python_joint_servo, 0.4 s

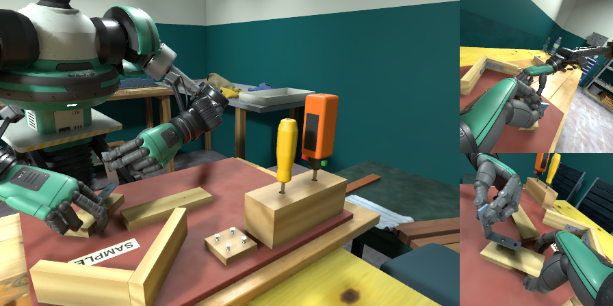R joints 80 89 -96 132 80 -25 20, 395 -180 30, -10 37 -93, 89 45 8, 58, tips 15 10 124, 24 83 126, 7 83 125, -10 40 66, -22 39 59. L joints 48 37 -56 108 109 -52 6, 354 -80 102, -68 -57 -46, -60 79 -8, 0, tips 16 -40 124, 24 -53 126, 7 -53 125, -10 -43 56, -22 -42 51. Torso joints 194. Base. Camera 862 -392 312, -55 76 -33, 81 59 0
right.servo_j([1.398, 1.555, -1.672, 2.304, 1.393, -0.432, 0.340])
right.gripper.move(0.058)
right.move_thumb(0.015, 0.010, 0.124)
right.move_index(0.024, 0.083, 0.126)
right.move_middle(0.007, 0.083, 0.125)
right.move_ring(-0.010, 0.040, 0.066)
right.move_little(-0.022, 0.039, 0.059)
left.servo_j([0.845, 0.641, -0.984, 1.893, 1.905, -0.903, 0.111])
left.gripper.move(0.000)
left.move_thumb(0.016, -0.040, 0.124)
left.move_index(0.024, -0.053, 0.126)
left.move_middle(0.007, -0.053, 0.125)
left.move_ring(-0.010, -0.043, 0.056)
left.move_little(-0.022, -0.042, 0.051)
torso.move(0.194)
base.move(0.000, 0.000, 0.000)

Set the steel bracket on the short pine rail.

right.move_thumb(0.015, 0.009, 0.124)
right.move_middle(0.006, 0.084, 0.125)
right.move_little(-0.021, 0.039, 0.059)
left.servo_j([0.813, 0.614, -0.970, 1.847, 1.954, -0.929, 0.033])
left.move_thumb(0.017, -0.046, 0.123)
left.move_index(0.023, -0.049, 0.125)
left.move_middle(0.006, -0.050, 0.123)
left.move_ring(-0.010, -0.044, 0.056)
left.move_little(-0.021, -0.041, 0.051)
